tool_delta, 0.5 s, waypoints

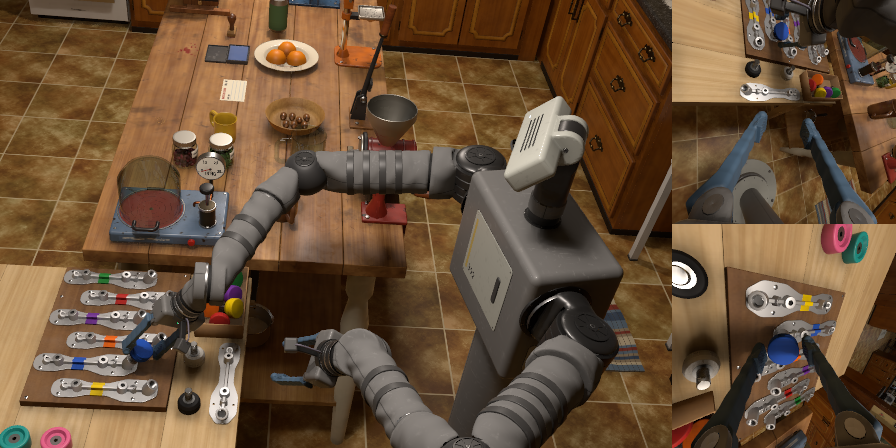R -295 1323 1108, -57 82 0, -78 -54 -31, 56. L 9 1224 1010, -52 70 48, 27 -40 87, 53. Camera 1346, 6 65 76, 100 -9 0

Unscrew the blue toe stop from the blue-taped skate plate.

R500500500499500423480
